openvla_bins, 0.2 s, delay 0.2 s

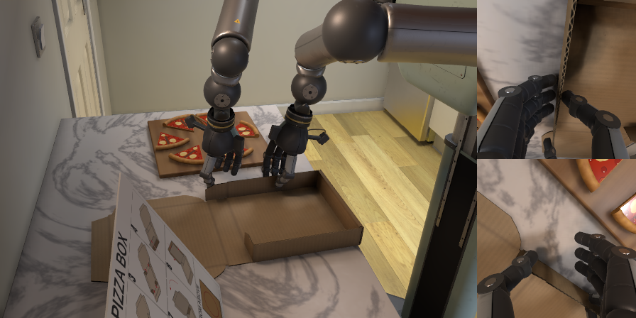R -47 36 1149, -6 75 66, 50 -55 67, 50, tips 0 -35 145, 23 33 147, 0 33 146, -23 33 146. L 92 46 1156, -26 86 43, 25 49 -83, 7, tips 0 16 145, 23 -9 147, 0 -9 147, -23 -9 147. Base. Camera 667, 1 -86 -51

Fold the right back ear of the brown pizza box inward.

131 133 122 130 96 100 100 128 128 128 128 128 128 128 128 128 128 128 128 128 128 128 128 128 128 1 128 127 127 128 127 127 128 129 127 128 128 128 128 128 128
